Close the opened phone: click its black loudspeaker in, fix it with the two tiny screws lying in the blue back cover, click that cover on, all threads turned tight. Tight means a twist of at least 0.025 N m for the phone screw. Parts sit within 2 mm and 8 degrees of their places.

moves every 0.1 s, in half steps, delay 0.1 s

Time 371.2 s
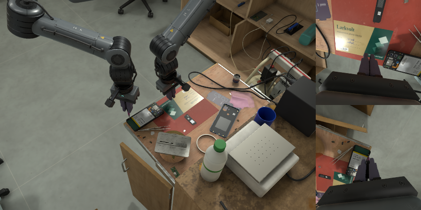C554 R467718403499600500406499533011e401620415 L511728426511599508424514437007e547618462

hold
R500500500502500499500
hold
hold
R500500500497500500500
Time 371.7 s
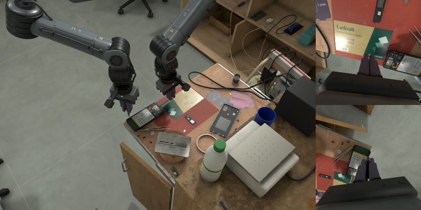C554 R467718403500600501406500533011e400620415 L511728426511599508424514437007e547618462

R501500502496500501500
hold
hold
hold
hold
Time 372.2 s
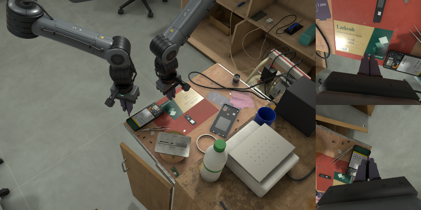C554 R467719403500600499406500533011e401620415 L511728426511599508424514437007e547618462

R500500500501500502500
R502500499504500502500
hold
R499500498
hold
hold
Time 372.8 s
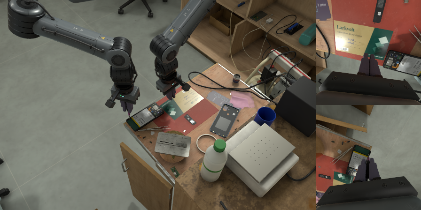C554 R467718403499600501406499533011e402620415 L511728426511599508424514437007e547618462

hold
R500502500
R500506500
R498506501500506500500
R498504501500536500500
R498504501498570501500e497512500 L500500500
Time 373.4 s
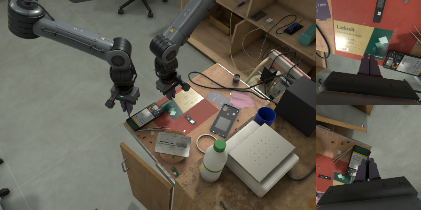C554 R467719403499600501406499535011e401620415 L511728426511599508424514437007e547618462

R498504501498584501500e502502499
R498504501500586500500e500504497
R498504501500586500500e499500498
R500506500498580501500
R501504502498550501500
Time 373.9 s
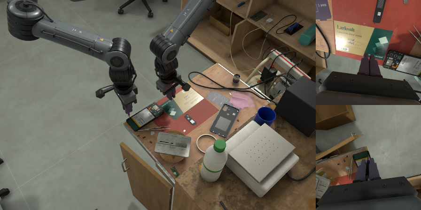C554 R467719403499600501456499590011e401621415 L511728426511599508424514437007e547618462

hold
R500504500500502500500
hold
hold
hold
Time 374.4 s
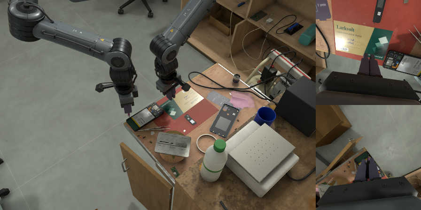C554 R467719403499600501477498597011e401623415 L511728426511599508424514437007e547618462

hold
R500504500500464500500
R500504500502430499500
R500504500500418497500e504476502
R498504501499418498500
R500504503500418500500
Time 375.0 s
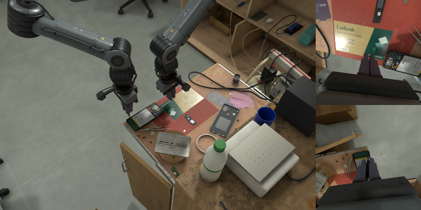C554 R467719403499600501434499575011e402619415 L511728426511599508424514437007e547618462

R501504502500416500500
R500504500502416499500
R498504501502424499500e511474507
R498506501499454498500
R500506503498484501500
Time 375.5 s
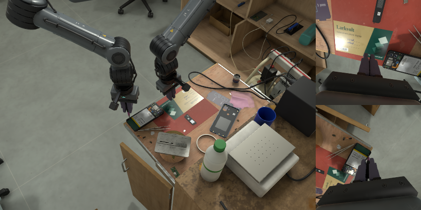C554 R467719403499600502401499512011e404613417 L511728426511599508424514437007e547618462

R500506503500496500500
hold
R498506501500500500500
hold
hold
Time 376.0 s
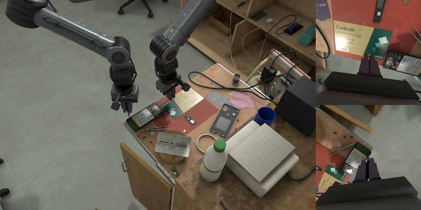C554 R467719403499600501400499508011e405612417 L511728426511599508424514437007e547618462

R500506503500456500500
R500506503500410500500
R500506503502396499500
R500506503502404499500e507486505
R500506503500440500500
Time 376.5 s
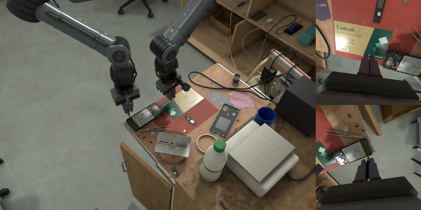C554 R467719403499600502414500449011e407608418 L511728426511599508424514437007e547618462

R498506501500478500500
hold
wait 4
R498504501
hold
R500502500
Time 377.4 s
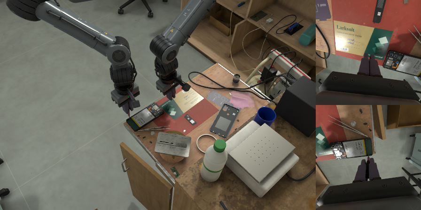C554 R467719403499600502425501434011e407607419 L511728426511599508424514437007e547618462

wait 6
R502502499
hold
R502502499
R502502499
hold
hold
hold
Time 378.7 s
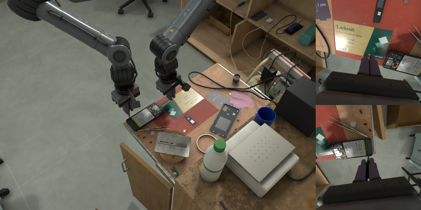C554 R467719402499600502425500434011e408607419 L511728426511599508424514437007e547618462

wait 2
R500500500
R500498500
R498496501
R498496504
R497500505
R495500504
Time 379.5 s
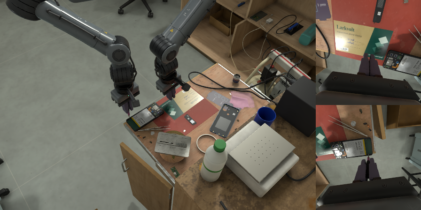C554 R467718403499600501425500434011e407607419 L511728426511599508424514437007e547618462

R497502503
hold
R501504502
hold
R500502500
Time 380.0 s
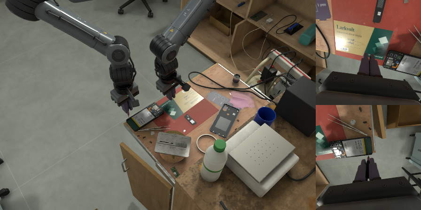C554 R467719403499600502425500434011e407607418 L511728426511599508424514437007e547618462

hold
R500500497
R502500496
R503500497
R503500497
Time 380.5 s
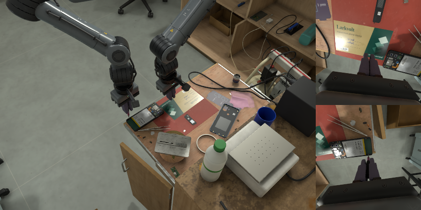C554 R467719403499600502425500434011e407607418 L511728426511599508424514437007e547618462

R503500497
R503500497
hold
hold
hold
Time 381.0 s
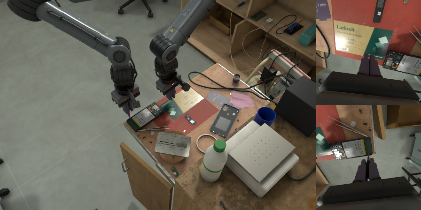C554 R467719402499600502425500434011e408607419 L511728426511599508424514437007e547618462

hold
hold
hold
hold
hold
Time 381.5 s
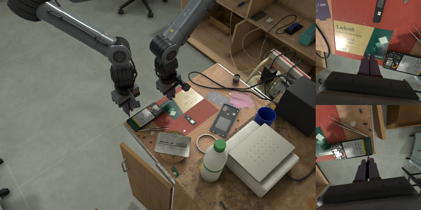C554 R467719402499600502425500434011e408607419 L511728426511599508424514437007e547618462

hold
R497500503491500492500
R494502508483500486500
R490502513479500484500
R490502513481500484500
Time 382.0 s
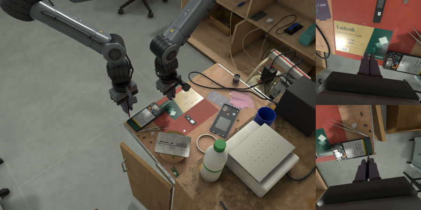C554 R467719403506599492425500434011e403606417 L511728426511599508424514437007e547618462

R492504512481500484500
R492504509483500486500e464512489
R494502505489500491500e474514491
R497500503e489506496
hold
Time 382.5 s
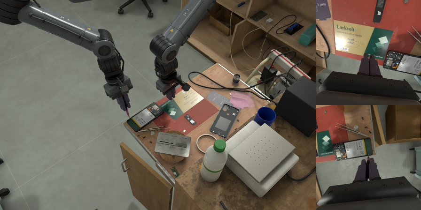C554 R464720406518596478425499434011e394607415 L511728426511599508424514437007e547618462

hold
hold
hold
R498496501
R498492501501500502500
R503492497508500506500
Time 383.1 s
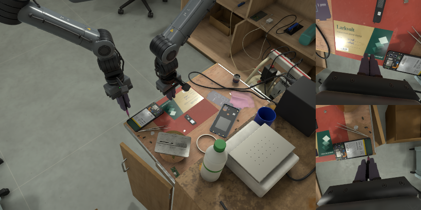C554 R464720406518596478425499434011e394607414 L511728426511599508424514437007e547618462

R508496491516500513500
R511496485519500516500
R511496485519500516500
R510496487519500516500
R509498489517508514500
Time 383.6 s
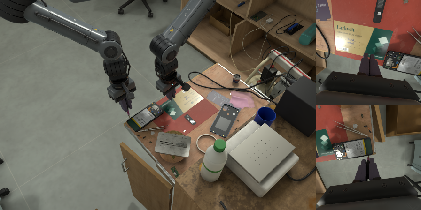C554 R466718404507599492425500434011e400607416 L511728426511599508424514437007e547618462

R506498492512546508500
R503500497504586502500
R497502500500602500500
R497500500500604500500e490524495
R499500498500606500500
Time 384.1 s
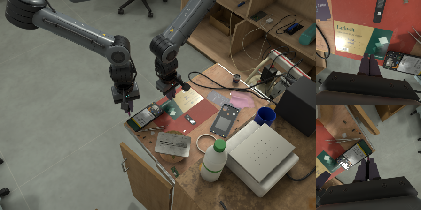C554 R468718402501600500401501483011e403614416 L511728426511599508424514437007e547618462

R502500499500606500500
R500500500500606500500
R498500501500606500500e495520497
R498500501501606502500e502508499
R500500500500598500500e502500499
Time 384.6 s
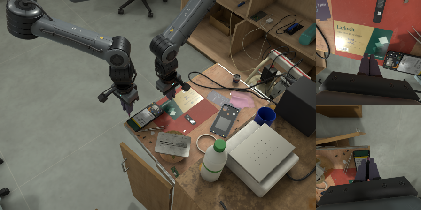C554 R467718402500600500435500576011e400621415 L511728426511599509424514437007e547618462

R500500500500560500500
R502498499500520500500
R500502500
hold
hold
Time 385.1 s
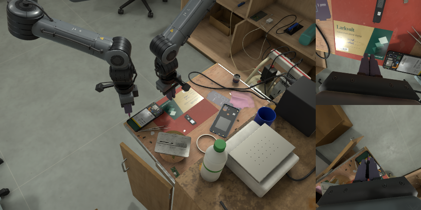C554 R467718402500600500476500597011e401621415 L511728426511599508424514437007e547618462

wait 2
R498502501
R498504501
R498506501
hold
R498504501
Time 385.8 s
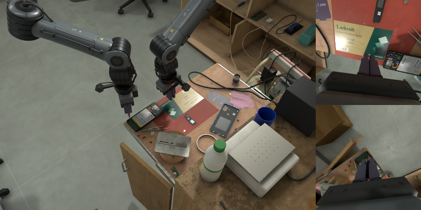C554 R467719402500600500476500597011e401622415 L511728426511599508424514437007e547618462

R498506501500508500500
R498504501500544500500e502498499
R498504501500580500500e502500499
R498504501500596500500e502502499
R498504501500600500500e502504499
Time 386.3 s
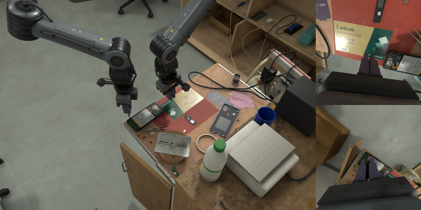C554 R467719402500600500517500598011e400622415 L511728426511599508424514437007e547618462

R498504501500600500500e502502499
R498504501500592500500
R498504501500556500500e499510498
R498504501500520500500
hold
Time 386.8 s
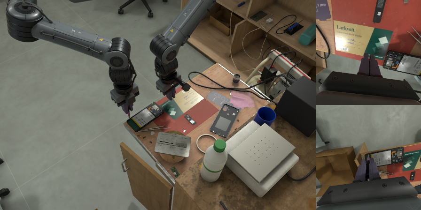C554 R467719403500600500579500562011e400623415 L511728426511599508424514437007e547618462

hold
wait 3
R498504501501454502500
R500504500501408502500e514474504
R500504500500392500500 Le499494498
R498504501500392500500
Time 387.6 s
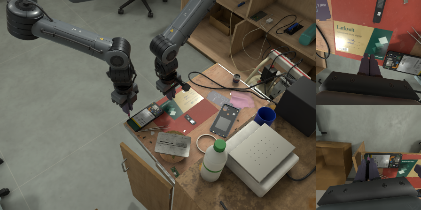C554 R467719402500600500555500584011e401620415 L511728426511599508424514437007e547618462

R498504501500392500500
R498504501498392501500
R500504503498392501500
R500504500500394500500e516468510
R500504500500394500500
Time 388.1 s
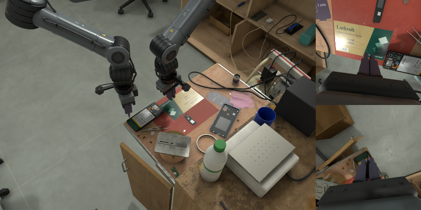C554 R467719402500600500456500590011e404612417 L511728426511599508424514437007e547617462

R500504503500400500500e511486507
R500504503500438500500
hold
R500504503500496500500
hold
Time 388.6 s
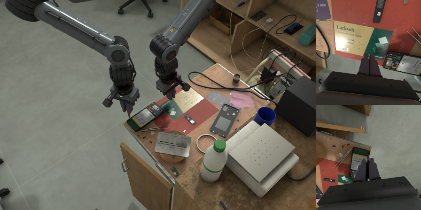C554 R467719402500600500409500542011e407607418 L511728426511599508424514437007e547618462

hold
hold
hold
R500504503500460500500e499506498
R500504503500420500500e499504498
R500504503500408500500e503504500
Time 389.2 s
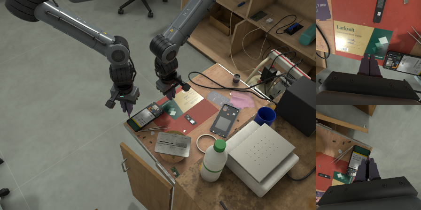C554 R467719402500600499402500521011e406607418 L511728426511599508424514437007e547618462

R500504503501404502500e503504500
R500504503501404502500
R500504503500412500500e499506498
R498504504500446500500
R498504504500480500500
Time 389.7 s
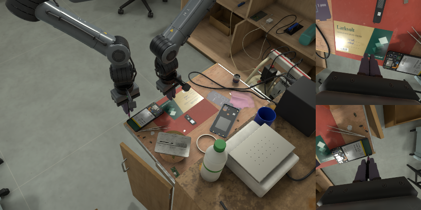C554 R467719402500600499419500441011e407607418 L511728426511599508424514437007e547618462

R498504501501496502500
hold
hold
hold
hold
R500504503500460500500e500502500
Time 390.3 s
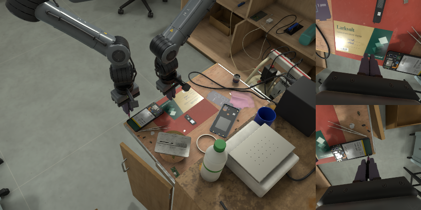C554 R467719402500600500422500438011e407607418 L511728426511599508424514437007e547617462

R500504503500420500500e501496502
R500504503500408500500e503504500
R500504503501406502500e499506498
R500504503501406502500e504500502
R498504504500406500500e500500500
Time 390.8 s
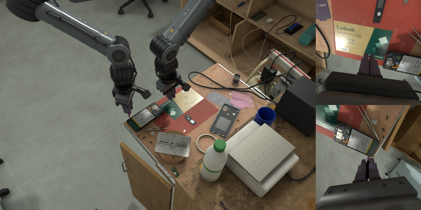C554 R468719402500600500485500401011e407607418 L511728426511599508424514437007e547618462

R498504504500406500500e500500500
R498504501501412502500e503504500
R498504501501446502500
R498504501500482500500
hold
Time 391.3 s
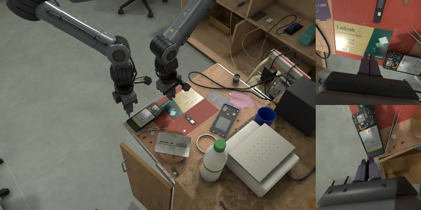C554 R468719402500600500552500414011e407607419 L511728426511599508424514437007e547618462

hold
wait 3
R493498501
R483492499 L496500498500500500506
R457488489 L481500490
R428488483e429492479 L462502477
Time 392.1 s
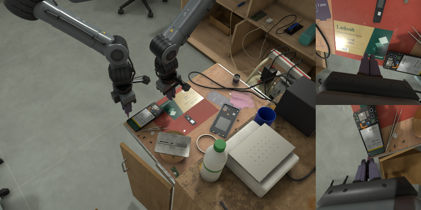C554 R466718402500600500552500415011e405606418 L511728426511599508424514437007e547618462

R411488479e412494477 L438502461
R407490480e413488484 L419504451
R407490480e412494488 L413504447500498500500
R407492480e408506491 L413504447
R407492480 L415504446
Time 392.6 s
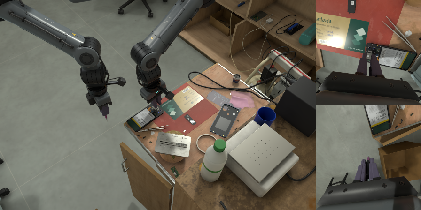C554 R442715397500600500552499415011e383603413 L493729415511599509424514437013e531621452

R408490481 L418504449
R408490481e413504508 L431506456
R408492478e415510511 L447512466500498500500
R409492480e412512517 L462518474
R416492482e422514519 L475518479
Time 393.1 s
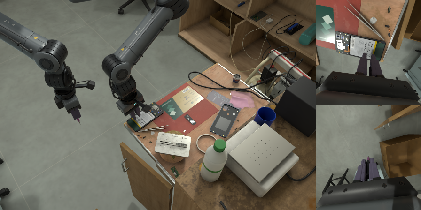C554 R416713392500600500552500415011e358604415 L473731403511599509425514436013e507626445

R446496488e454510513 L488512489
hold
R503500500 L506500500
hold
hold
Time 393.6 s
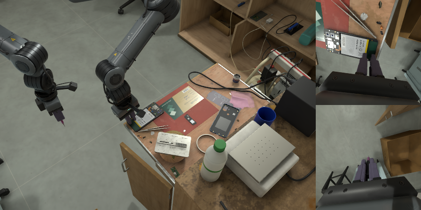C554 R405711389500600500552500415011e347606418 L469733400511599509425514436013e501628444

hold
hold
hold
L500500500
L500498500
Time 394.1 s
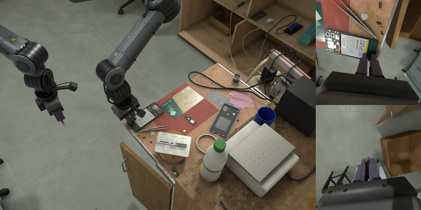C554 R404711389500600500552500415011e347606418 L469733400511599509425514436013e502628444

L505488503
R503500500 L515478508
R515500503500504500500 L539482524
R535502507500508500500 L562490542
R564504514500512500500 L577494550
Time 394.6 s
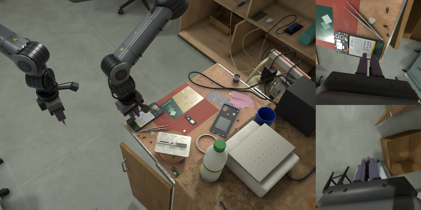C554 R406711390500600500550500413011e348606418 L475730404511599509425514436013e508625445

R586504518500518500500 L581496552
R595502519500520500500 L581498552e585482533
R595502522500520500500 L581498552
R595504522500522500500 L581498552
R593504520500522500500 L579498553
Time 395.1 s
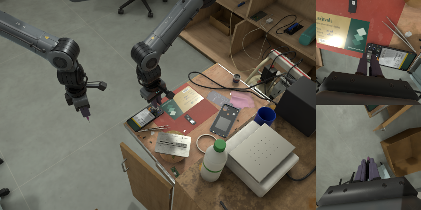C554 R431712395500600500534500406011e366608413 L498729418511599508425514436013e533621453

R595504519500520500500 L579496553
R593504520500520500500 L574496547e561482548
R595502522499520498500 L546498529
R589504519500520500500 L513500510
R571508513500516500500
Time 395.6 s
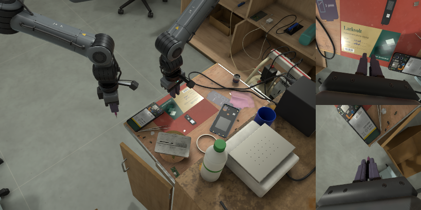C554 R458713401500600500514500401011e389614413 L515728430511599509425514436013e551617465

R554512512499512498500
R531518508
R510520502500502500500
R502514499
hold
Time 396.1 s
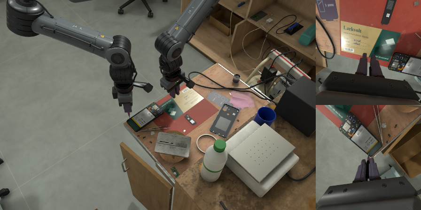C554 R467718402500600500506500400011e401618415 L515728429511599509425514436013e551617465

hold
hold
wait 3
R500502500
R500504500
R500506500
